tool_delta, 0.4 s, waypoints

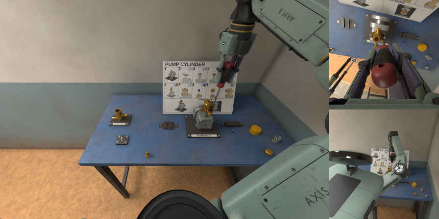R 227 231 428, 1 100 0, 98 -1 20, 31. Base. Camera 533, 0 69 73, 100 0 0

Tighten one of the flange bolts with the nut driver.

R500501500500500513492 B500500500
